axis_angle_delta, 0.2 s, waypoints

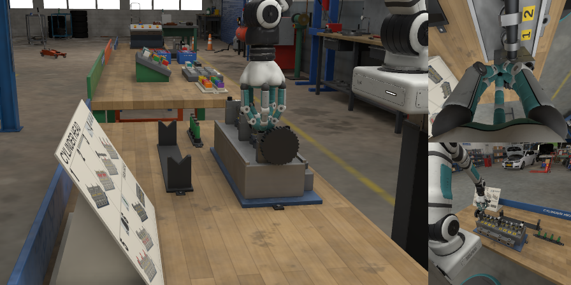R 514 181 194, -2 7 -100, -48 87 8, 8, tips 0 -12 146, 11 -5 147, 7 11 147, -7 9 146, -10 -4 146. Base. Camera 825 1316 466, -16 -95 -26, -99 17 1

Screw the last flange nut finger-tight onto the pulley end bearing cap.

rotation: -0.02 0.08 -1.00 26.6; gripper: 0.0; thumb: 0.0 1.3 -0.8; index: -1.8 0.9 -1.2; middle: -1.0 -1.7 -1.2; ring: 1.2 -1.4 -1.2; little: 1.6 0.5 -1.1
base: 0.0 0.0 0.0
